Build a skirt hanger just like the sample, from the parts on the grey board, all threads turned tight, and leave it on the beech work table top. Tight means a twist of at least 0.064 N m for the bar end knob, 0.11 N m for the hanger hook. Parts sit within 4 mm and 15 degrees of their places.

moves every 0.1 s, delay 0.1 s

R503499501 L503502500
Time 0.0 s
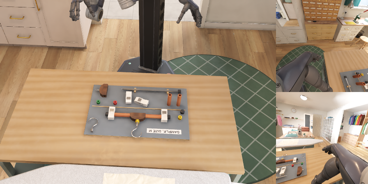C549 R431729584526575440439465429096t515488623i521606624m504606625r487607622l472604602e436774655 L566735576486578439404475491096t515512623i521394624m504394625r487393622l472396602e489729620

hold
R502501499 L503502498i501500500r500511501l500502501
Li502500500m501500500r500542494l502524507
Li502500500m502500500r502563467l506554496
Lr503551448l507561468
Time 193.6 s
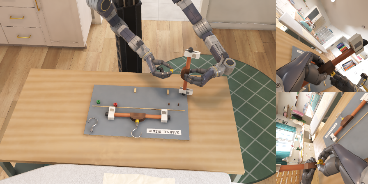C549 R540768522597499474478550417010t515534624i524559625m506559625r490543556l478542551e475781630 L561770517402500520520500598016t516469624i524438625m507439625r490457555l478458550e598768607

hold
hold
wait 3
R502502500
hold
hold
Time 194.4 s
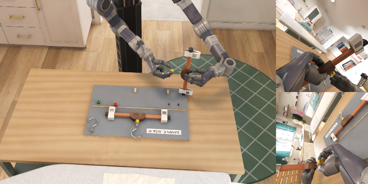C549 R540768522597499474478550416010t515534624i524559625m506559625r490543556l478542551e475781629 L561770517402500520520500598016t516469624i524438625m507439625r490457555l478458550e598768607

hold
R503502501
R504502501501501501500
R505502501
R507502501501502502500
R508501500
R508502500500502502500
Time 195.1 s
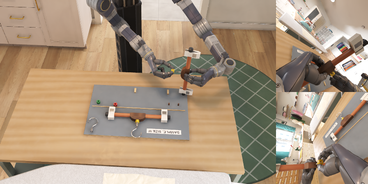C549 R542768522596501472475551417010t515534624i524559625m506559625r490543556l478542551e479779631 L561770517402500520520500598016t516469624i524438625m507439625r490457555l478458550e598768607

R508502500
R509502500
R510501499501501500500
R511502498
R511502498
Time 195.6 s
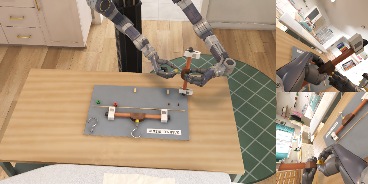C549 R546768521596503471473551418010t515534624i524559625m506559625r490543556l478542551e485776631 L561770517402500520520500598016t516469624i524438625m507439625r490457555l478458550e598768607

R510502498
R507502499
R505502500
Rt501511497m500492496
hold
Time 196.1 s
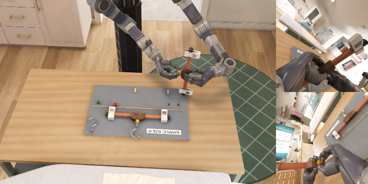C549 R550768520596503471473551418010t515534624i524559625m506559625r490543556l478542551e487775630 L561770517402500520520500598016t516469624i524438625m507439625r490457555l478458550e598768607

hold
Rt500506498i499497499m500496498
Rt500501500i500501500m500500501
Rt500499500i500502500m500502500
Rt500498500i500503500m500503500
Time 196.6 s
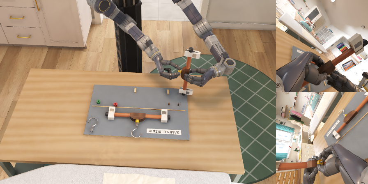C549 R550768520596503471473551418012t515532624i524559625m506560626r490543556l478542551e487775630 L561770517402500520520500598016t516469624i524438625m507439625r490457555l478458550e598768607

Rt500497500i500504500m500504500
Rt500494500i500508500m500508500r500499502l500499501
Rt500495500i500506500r500497503l501498505
Rm500504500r500498506l500499504
Rr500499504l501498504
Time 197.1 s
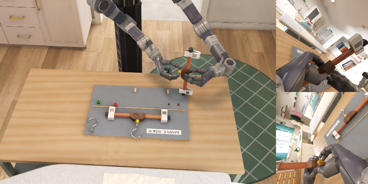C549 R550768520596503471473551418027t515526624i524567625m506568625r490541558l479540553e487775630 L561770517402500520520500598016t516469624i524438625m507439625r490457555l478458550e598768607

Rl500499504
Rr500500502l501499504
Rr500500502
Rr500500502e484513489
Rr500500502l500500501e478517485
